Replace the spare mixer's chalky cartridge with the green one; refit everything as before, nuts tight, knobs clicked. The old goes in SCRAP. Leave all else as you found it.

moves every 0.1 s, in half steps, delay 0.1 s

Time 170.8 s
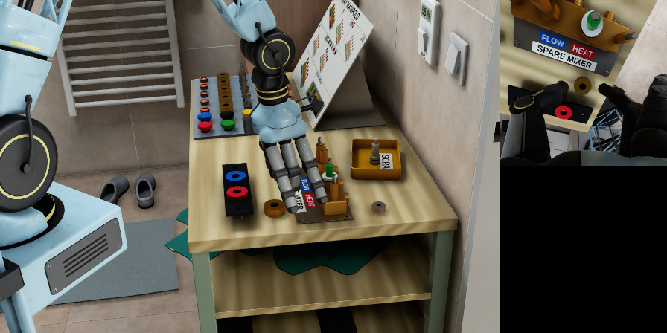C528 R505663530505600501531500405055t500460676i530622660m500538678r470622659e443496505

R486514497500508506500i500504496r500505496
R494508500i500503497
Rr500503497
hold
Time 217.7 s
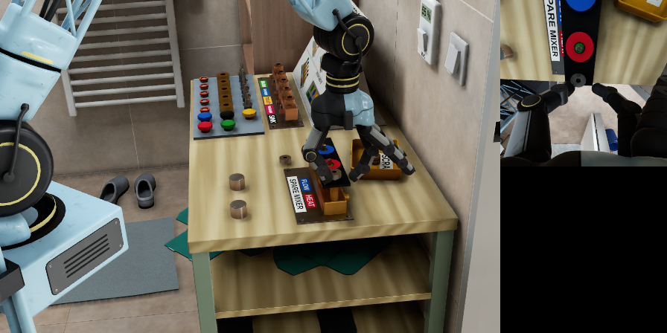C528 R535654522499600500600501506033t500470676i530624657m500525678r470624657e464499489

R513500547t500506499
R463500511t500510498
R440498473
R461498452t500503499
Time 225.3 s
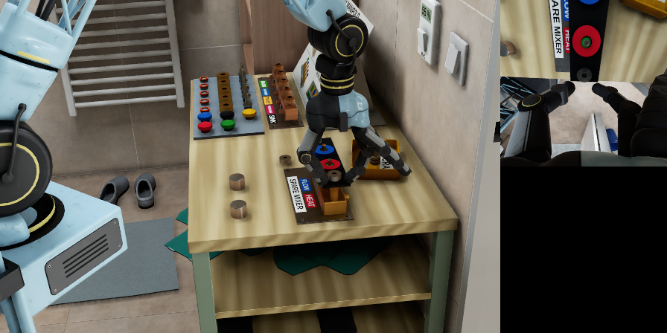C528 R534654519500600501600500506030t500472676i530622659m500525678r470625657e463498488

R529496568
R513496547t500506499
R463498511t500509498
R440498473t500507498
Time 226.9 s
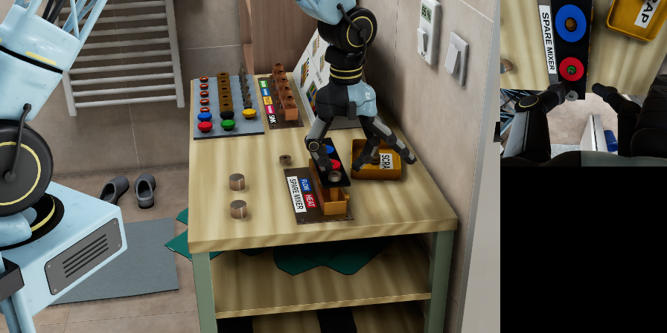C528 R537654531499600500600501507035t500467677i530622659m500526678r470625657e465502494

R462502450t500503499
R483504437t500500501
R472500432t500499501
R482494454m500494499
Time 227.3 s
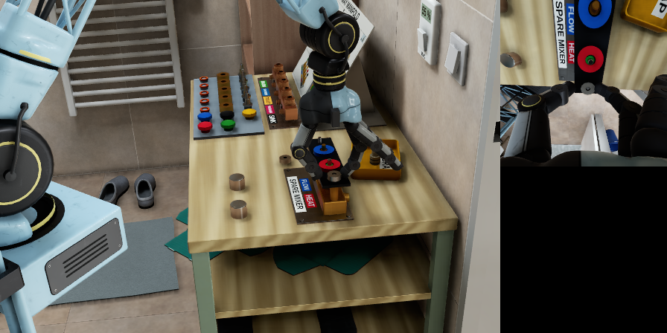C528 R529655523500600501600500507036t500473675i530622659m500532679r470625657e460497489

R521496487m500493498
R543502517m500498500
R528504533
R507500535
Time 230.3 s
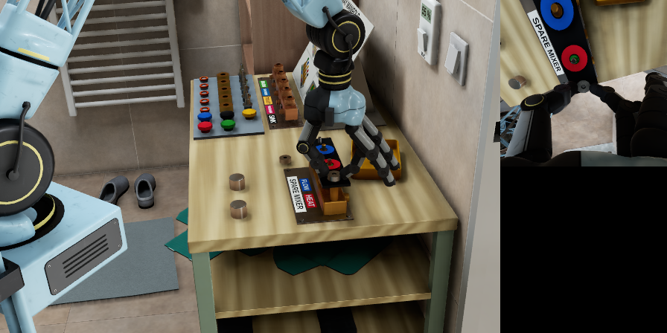C528 R532654524500600501596500472020t500477675i530612667m500521677r470608669e459499494

Rt500498500m500501500
Rm500501500
Rt500496500m500503500
Rt500492500i500504497m500507500r500506496
R500496500i500507494m500507500r500510493
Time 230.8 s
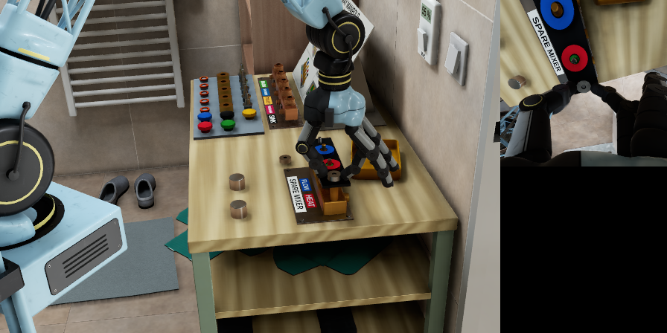C528 R532654524500600500596500472026t500475675i530611668m500524678r470606670e460499494

R499482502i500511491r500511493
R499470508500498500500t500498501r500509494
R490468530500488500500i500508494r500507495
R478478558500478500500r500507495
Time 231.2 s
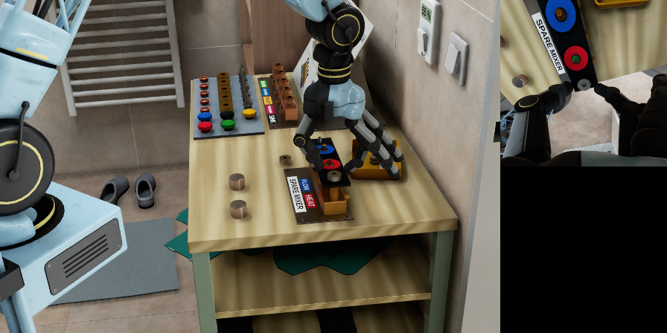C528 R531650525500600501596500473038t500468676i530621660m500530678r470618662e458498493

R465488591500466500500i500502498
R455496616500458500500i500501499e492510531
R449500635500450500500
R448502643500448500500i500504496
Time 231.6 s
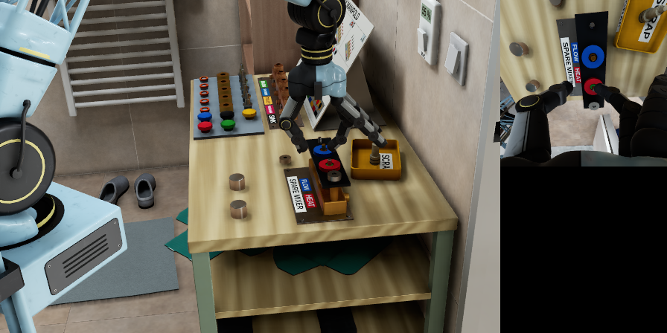C528 R524648545500600500600500499038t500468676i530622660m500530678r470625657e455498497

R447516640500448500500i500503497
R451532631500452500500
R461560607502460501500i500504497
R469576580502470501500
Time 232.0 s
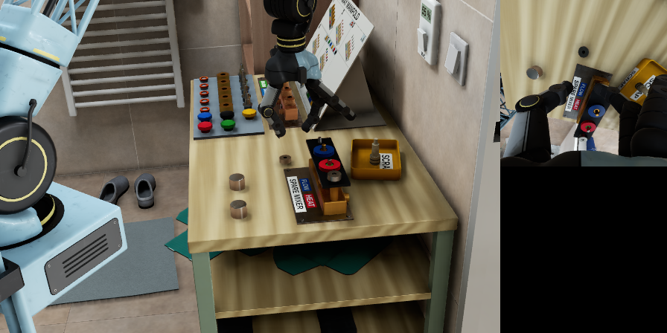C528 R514652573500600499594500534038t500468676i530622659m500530678r470625657e454504509

R481570546503482499500i500502498
R492548519
R499528502
R503516499502500501500
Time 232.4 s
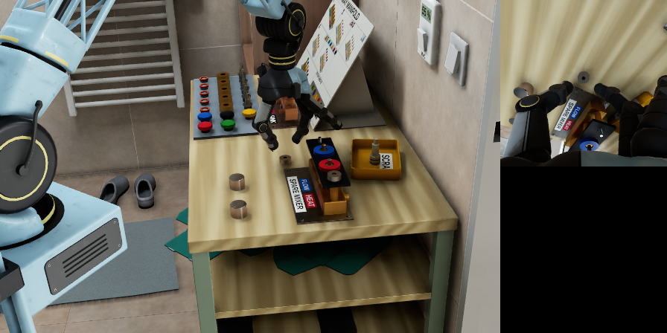C528 R510665582500600500589500545038t500468676i530625657m500530678r470624657e458513519

R500508500
hold
R501500498
hold
hold
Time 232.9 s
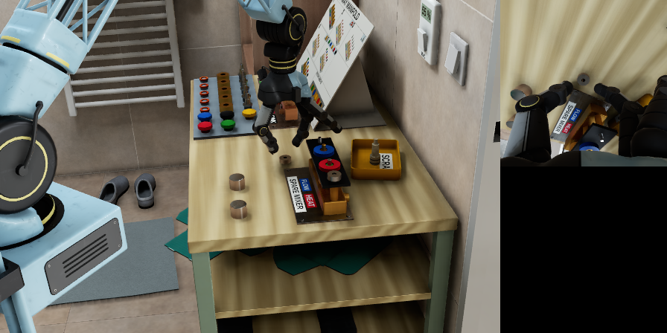C528 R510667582500600500589500545038t500468676i530625657m500530678r470624657e459514519

hold
R500514500t500501500m500499501
R500530500t500502499m500498500
R500538500t500506498i500496503m500492498r500498502
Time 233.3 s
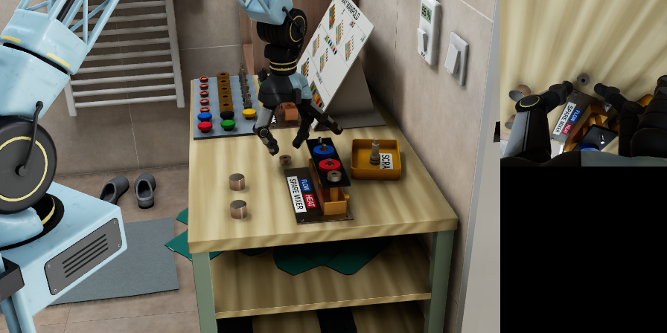C528 R510668582500600500589500545038t500469676i530625657m500530678r470624657e459515520

R500534500t500501500i500500499m500499500r500500499
R498524499i500501499
R500516500
Rr500505496
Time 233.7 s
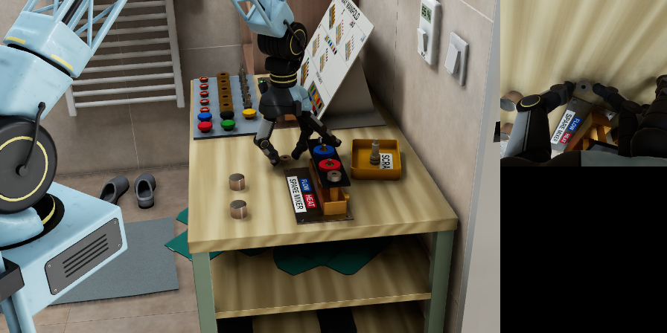C528 R510675582499600500589500545033t500471676i530624657m500527678r470621660e461519522

R501502498t500499500r500505496
hold
hold
hold
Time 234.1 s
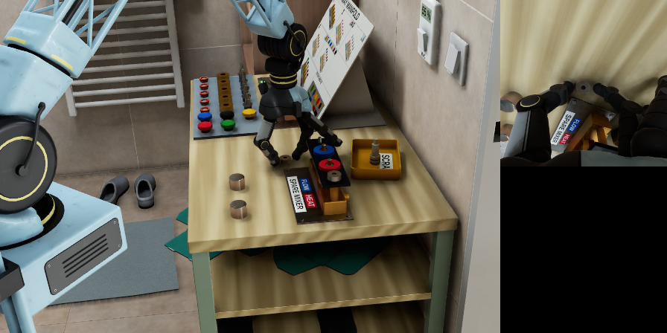C528 R510675582499600500589500545034t500470676i530625656m500528678r470624657e461519522

R500500500t500503500m500497500
Rt500507500m500493500
Rt500510500m500490500
R498500499t500502500i500499501m500496499r500499501
Rt500507498i500494505m500490496r500496503
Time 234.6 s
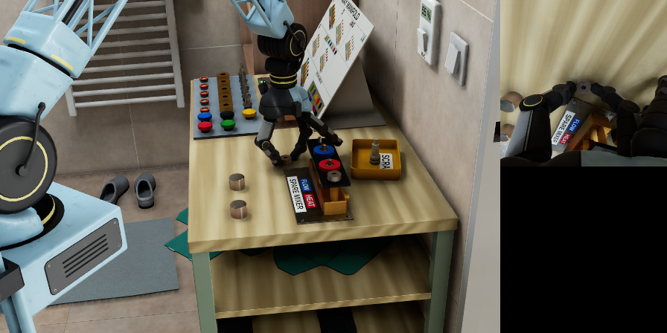C528 R510675582499600500589500545023t500476676i530625656m500522678r470625657e461519522

R500500500t500510496i500493506m500483493r500492506
R500498500t500511496i500493506r500493506
R500490500i500492506r500492506
R500470500i500492506r500492506
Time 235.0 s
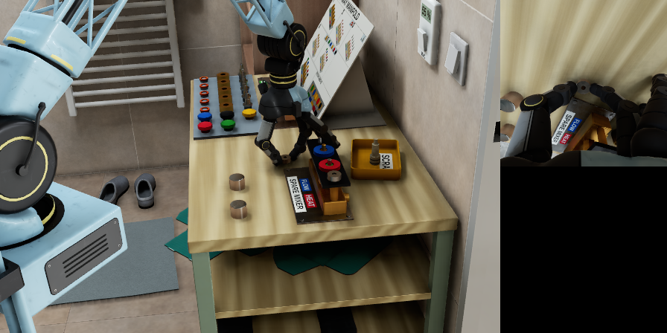C528 R510675582499600500589500545021t500476675i530618662m500520677r470618662e461519522

R503446497i500492506r500492506
R519416484i500492505r500492505
R539398468i500492505m500485495r500492505
R564402448500498500500i500492505r500492505
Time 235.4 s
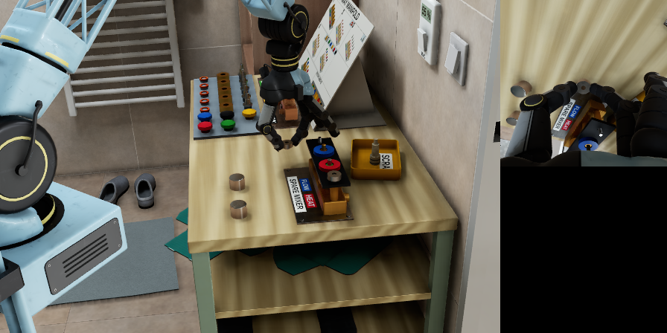C528 R513662580500600501589500545021t500476675i530608669m500520677r470608669e459513518

R577424439i500492505r500492505
R567462447497498501500i500492504r500493504
R547490465i500495502r500496502
R525508480500498500500
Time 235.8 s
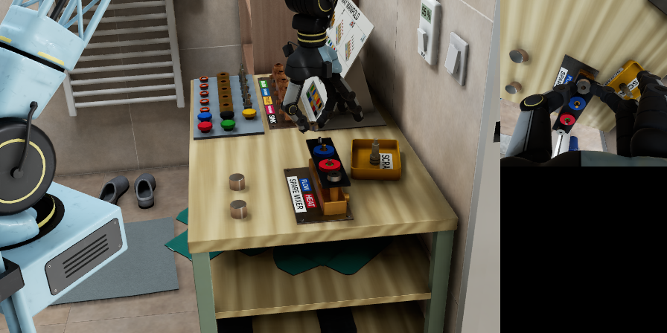C528 R526649569499600500589500546021t500477675i530599675m500520677r470600675e460506507

R515506489i500496501r500499500
R507502492
R503500499498500499500r500498501
Rr500497501
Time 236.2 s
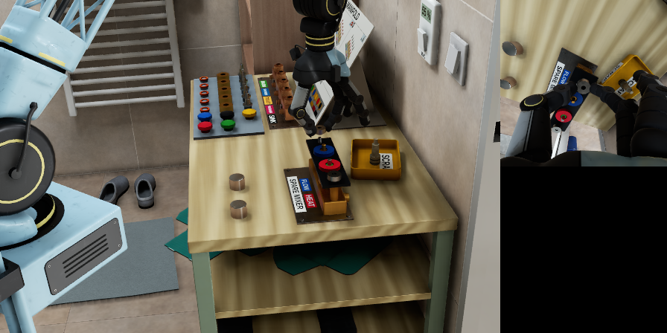C528 R529650567500600501588500547021t500477675i530594676m500520677r470598675e463507506

hold
hold
R500500500
R500504500
R500508500
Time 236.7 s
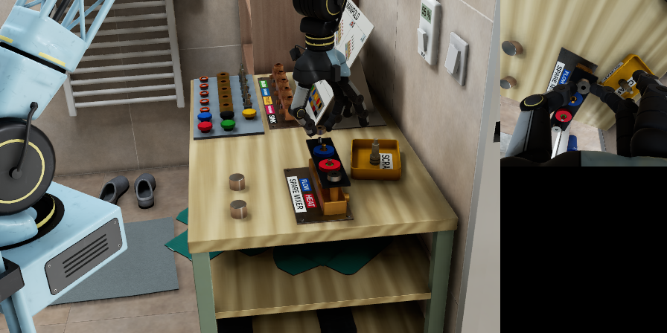C528 R529650567500600500588500547021t500477675i530594676m500520677r470595676e463507506

R500512500
R498514499
R499516497
R500514500
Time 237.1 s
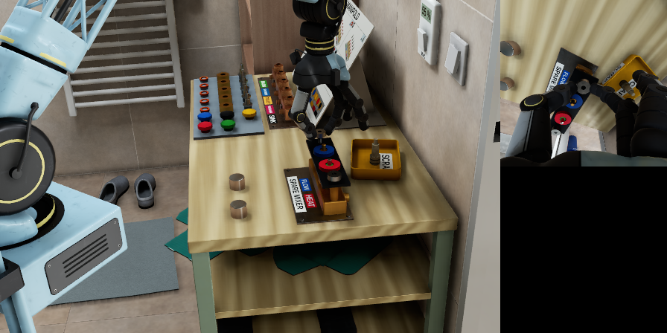C528 R529653567500600500588500547021t500477675i530594676m500520677r470595676e463508507

R500508500
R500504500
hold
hold
hold
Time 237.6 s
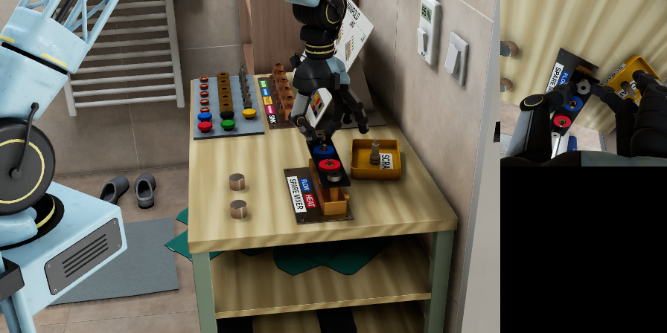C528 R529654567500600500588500547020t500477675i530594676m500520677r470595676e464509508

R500500500500518500500
R500500500500542500500
R500502500500568500500
R500502500500588500500
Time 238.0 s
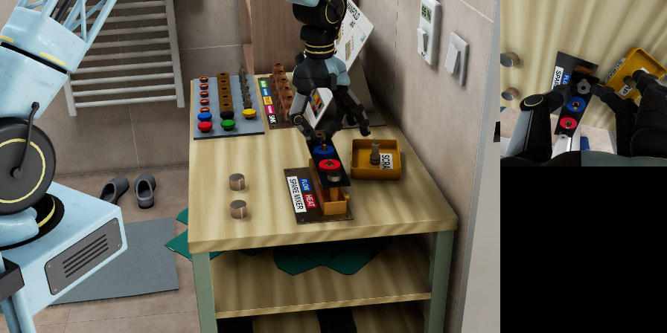C528 R529654567500600500596500529021t500477675i530594676m500520677r470595676e463509509

R500500500500598500500
R499500502500600500500
R499500502500600500500
R499500502500592500500
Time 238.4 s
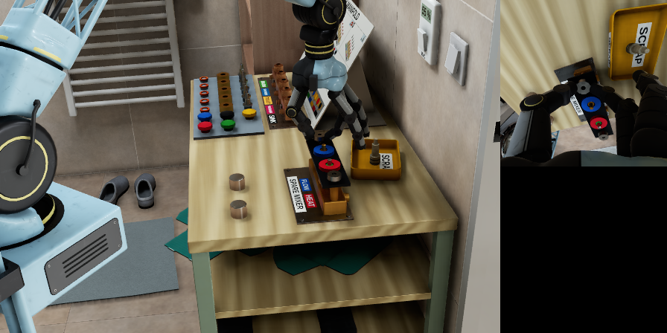C528 R529654567500600500592500460020t500477675i530594676m500520677r470595676e457510515

R500500500500560500500
hold
hold
hold
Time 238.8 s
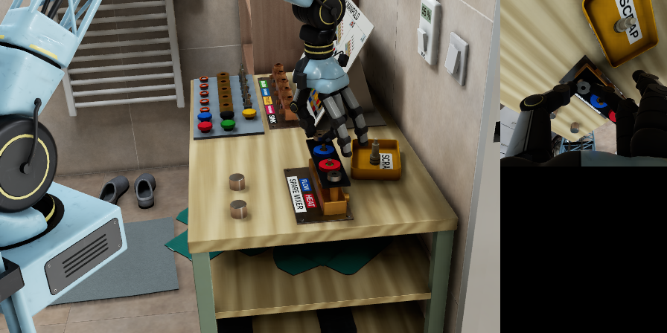C528 R529654567500600500572500431021t500476675i530594676m500521677r470595676e453511519

Rt500505499m500492498
Rt500499500m500499500
Rm500501500
R500502500500494500500
R500500500500460500500t500499500m500501500
R500500500500422500500i500502499m500502500r500502499
R503498499500402500500t500497500m500502500
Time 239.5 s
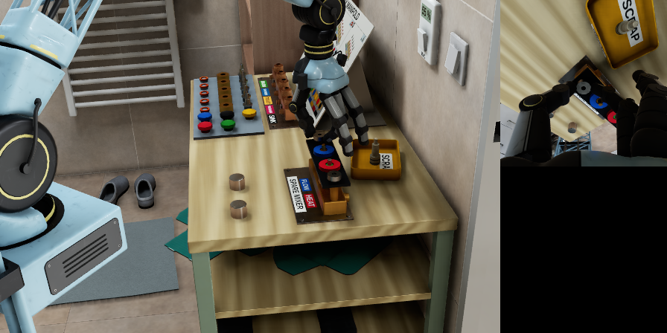C528 R529654567500600500579500439024t500475675i530594676m500522678r470595676e454511518

R503498499500398500500m500502500
R501498507500418500500
R499498519500458500500i500509496r500508496
R493500527i500515492m500501500r500518490
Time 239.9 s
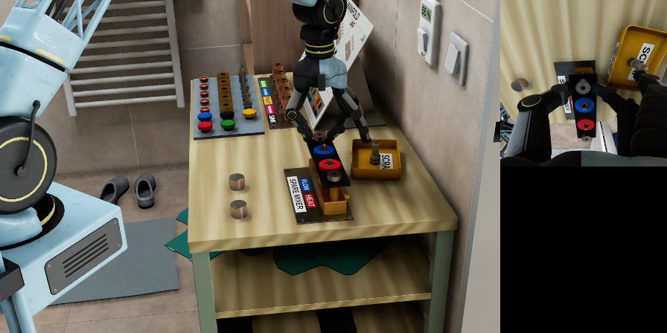C528 R529654567500600500600500502029t500472676i530596675m500525678r470596675e460510512

R485500526i500521488m500501500r500520488
R484500502i500519487r500518488
R491500468i500514490m500501500r500512491
R487500443i500509493r500508493
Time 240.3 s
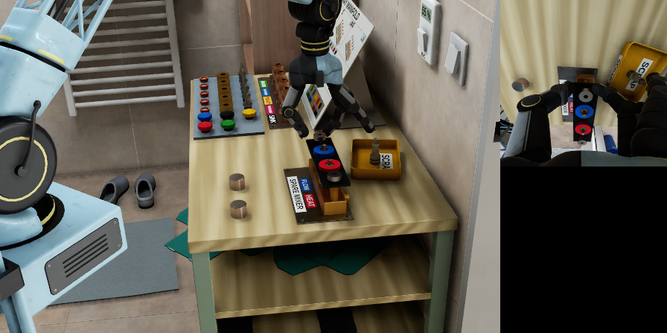C528 R527654571500600500600500507030t500472676i530615664m500525678r470616664e459510514

R473500433
R485500451m500494499
R534500486500500500500m500492498r500505496
R561502520m500497499r500505496
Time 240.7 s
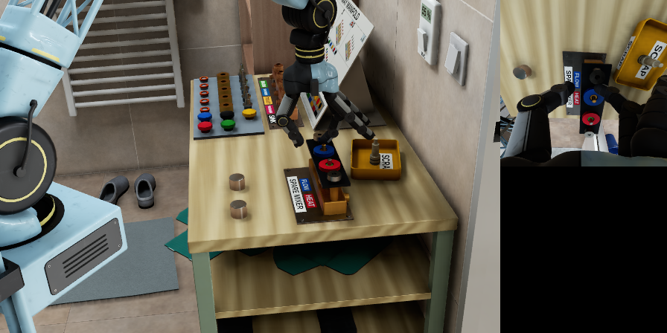C528 R524654560500600500600500506033t500472676i530624657m500528678r470620661e457505508

R542502545m500499500e528532520
R520498562
R527498567t500501500m500501501
R516500552t500506499
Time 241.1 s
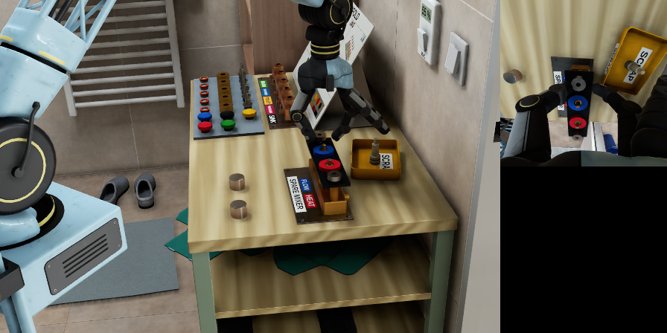C528 R532654567499600500600501507036t500466677i530624657m500525678r470624657e463511512

R469502513t500509498
R440498478t500508499
R456498454t500503500
R481500440t500500501
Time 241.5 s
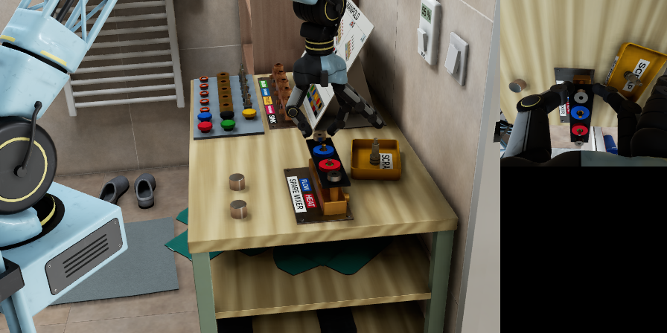C528 R528654572500600500600500506031t500472676i530624657m500526678r470625657e460511514

R476502432t500499500m500498499
R485500451t500499500m500494498
R534498486m500493498
R563502521i500500499m500498500
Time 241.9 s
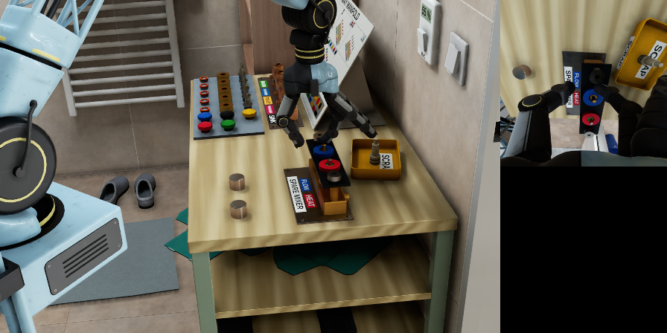C528 R524654560500600501600500506032t500472676i530624657m500528678r470625657e458505507

R541504547
R517500563i500501499
R526496569i500505496
R516500550i500505496
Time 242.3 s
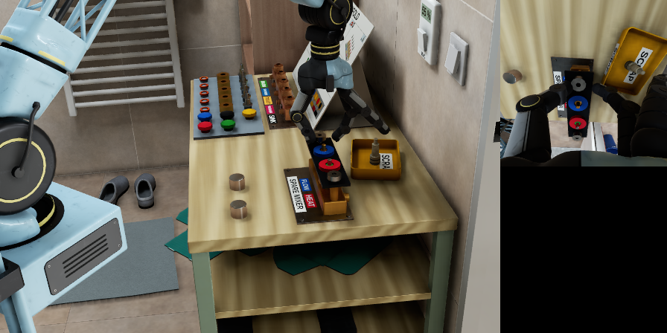C528 R531654567499600500600501507036t500466677i530621661m500526678r470625657e462511512

R469500513t500509498i500503497
R440498478t500507498
R459498453t500502499
R482502439i500503497
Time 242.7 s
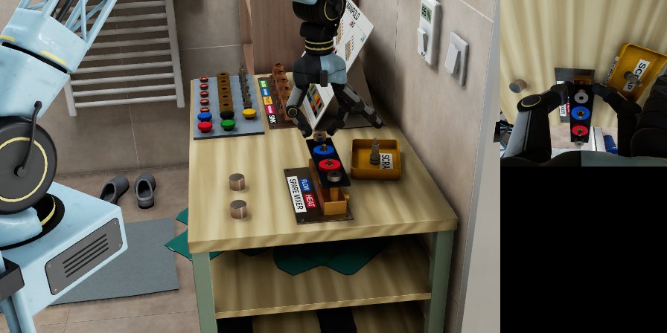C528 R527654571500600500600500506030t500473675i530623659m500526678r470625657e459509512

R473500433
R485498451t500499501
R534498486m500493498
R563502521m500498499
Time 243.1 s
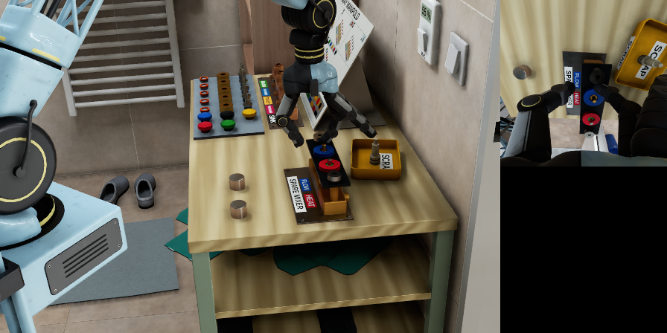C528 R523654560501600501600499506032t500472675i530622659m500528679r470625657e457505508

R541504547
R518500561i500503497
R526498569t500501499m500501500
R516500550t500506498
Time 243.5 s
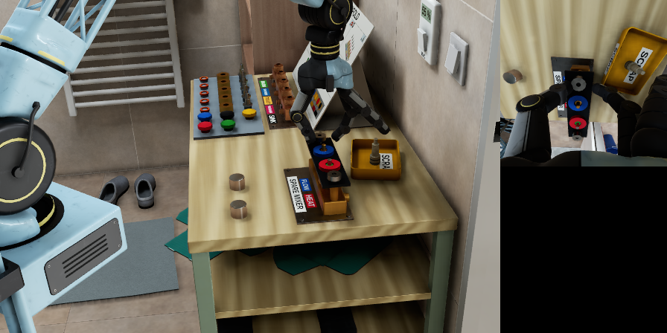C528 R531654567499600500600501507036t500466677i530623659m500525678r470625657e462511512

R469500513t500509498
R440498478t500507498
R459498453t500502499
R482502439t500499500
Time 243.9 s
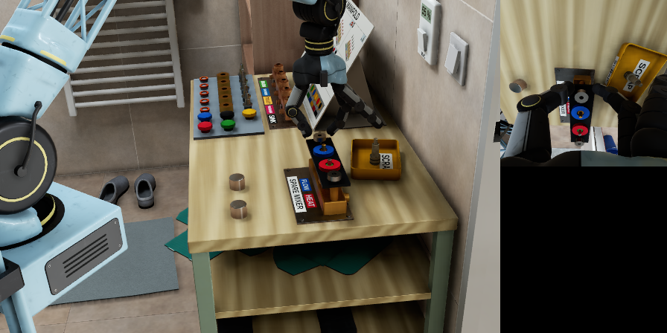C528 R528654572500600500600500506031t500472676i530622659m500526678r470625657e460511514

R475500434t500499501
R485498451m500494499
R534498486m500493499
R563502521m500497500
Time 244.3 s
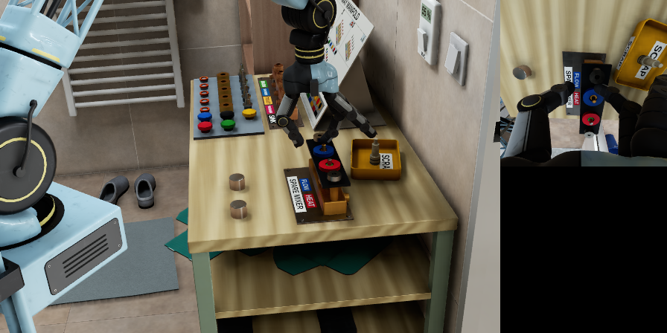C528 R524654560500600501600499506033t500472676i530622659m500528678r470625657e457505508

R541504547m500499500
R518500561m500501500
R526498569
R516500550t500506498
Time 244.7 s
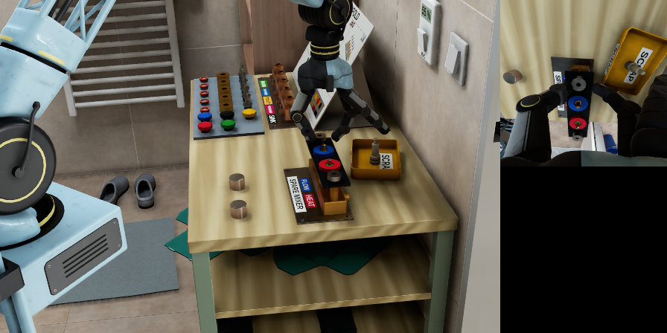C528 R531654567499600500600501507036t500467677i530622659m500526678r470625657e462511512

R469500513t500508498
R441496491t500507498
R460496492t500502499
hold
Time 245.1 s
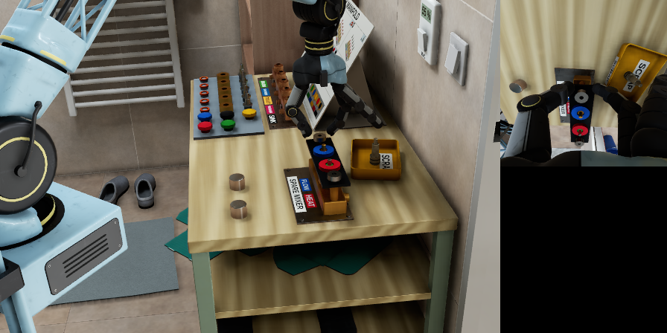C528 R528654573500600500600500506031t500472676i530622659m500526678r470625657e460511514

Rt500499500
R498498499
hold
R500500496
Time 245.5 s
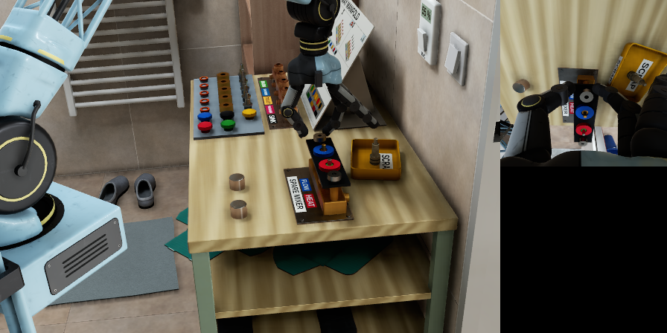C528 R527654572500600500600500506031t500473675i530622659m500526678r470625657e459510514

R500502474
R497502449
R483500437
R472498437m500496499
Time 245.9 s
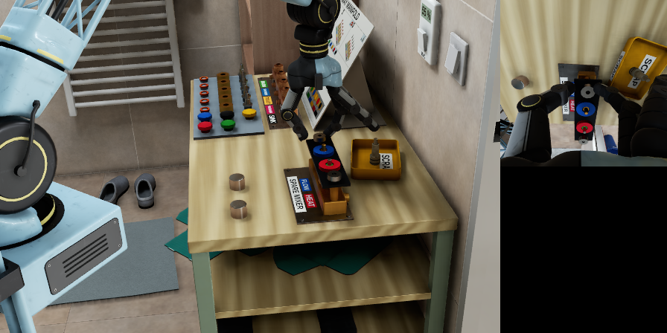C528 R527654568500600500600500507034t500472675i530622659m500530679r470625657e459509512

R507498468m500493499
R554498505
R557504534
R527504554m500499500
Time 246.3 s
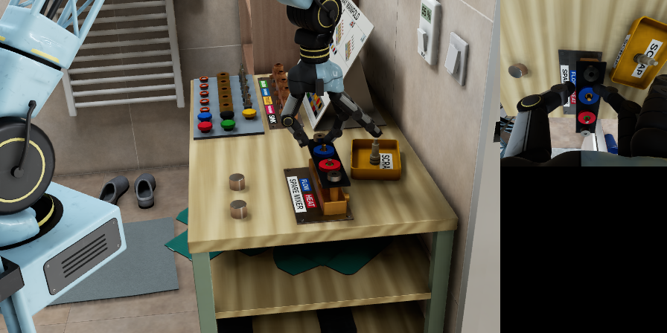C528 R528654561500600500600500506031t500472675i530622659m500526678r470625657e460507508

R518500566m500501500
R527498565t500503500
R495502533t500507499
R448500496t500508499
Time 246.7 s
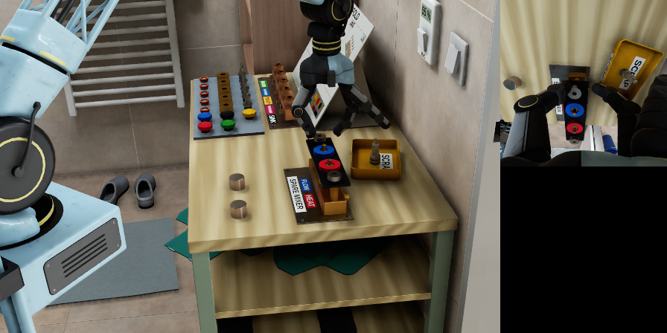C528 R534654573499600500600501507037t500466677i530622659m500526678r470625657e463514515

R443498464
R473502446t500501500
R482502434
R474498437t500499500m500495499
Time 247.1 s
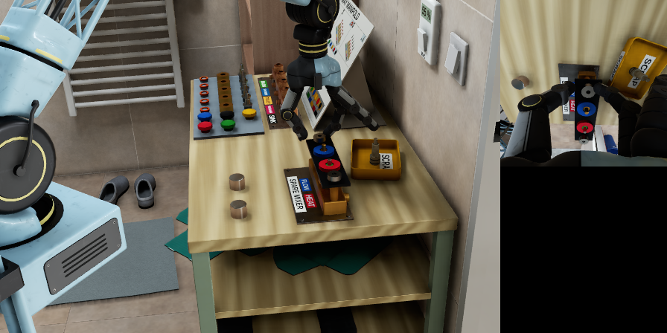C528 R526654568501600500600499507035t500473676i530622659m500530679r470625657e458509512

R508494469m500493499
R554500505m500495499
R557506534m500498500
R527506554m500501500
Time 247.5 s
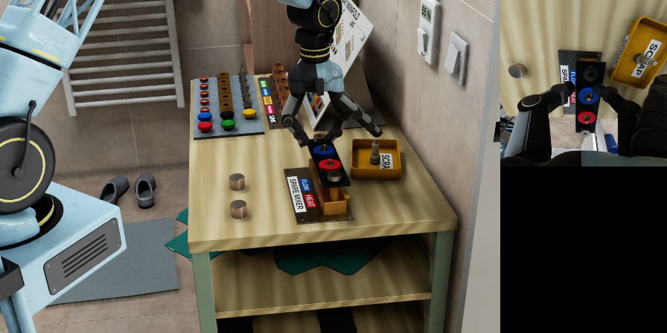C528 R529654561500600500600500506031t500472676i530622659m500526678r470625657e460507509

R519498564m500501500
R528496563
R495500533t500507498
R448500496t500509498
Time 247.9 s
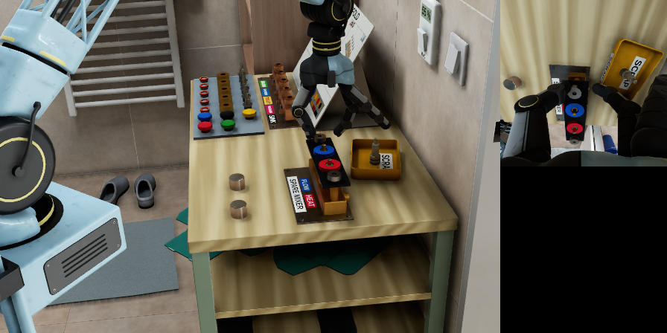C528 R534654573499600500600501507038t500465677i530622659m500526678r470625657e463514515

R443498464
R473502446t500501500
R481504436
R474498437m500496499
